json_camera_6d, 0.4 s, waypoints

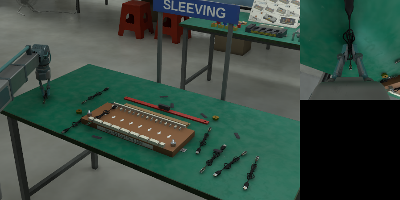R -544 -37 2000, -1 89 45, 99 -6 13, 13. Base. Camera 903, 1 -89 -45
{"arm": {"position": [-0.544, -0.037, 2.000], "rotation": [-0.144, -0.451, 0.881, 0.990, -0.056, 0.133], "gripper": 0.013}, "base": [0.000, 0.000, 0.000]}

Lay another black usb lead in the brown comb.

{"arm": {"position": [-0.444, -0.048, 1.911], "rotation": [0.053, -0.453, 0.890, 0.999, 0.033, -0.043], "gripper": 0.000}, "base": [0.000, 0.000, 0.000]}
